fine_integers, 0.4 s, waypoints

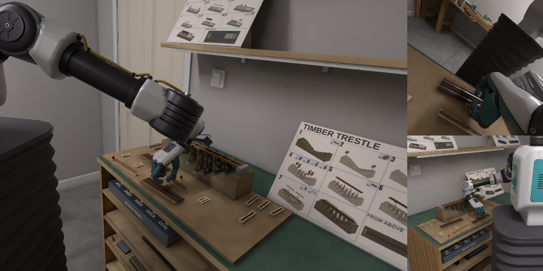R 206 -443 39, -8 7 -99, -69 72 10, 4, tips 18 33 106, 18 61 108, 6 44 74, -10 40 66, -21 39 60. Base. Camera -507 -541 462, 95 -2 -32, 1 -100 9
20615,-44280,3870,11527,-28696,-1412,417,1765,3315,10635,1815,6075,10802,647,4391,7402,-998,4011,6596,-2149,3923,6000,0,0,0

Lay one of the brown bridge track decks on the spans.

20624,-44310,1746,11534,-28700,-1470,422,1768,3306,10638,1777,6072,10842,642,4390,7411,-1003,4010,6600,-2127,3925,6012,1,-3,3
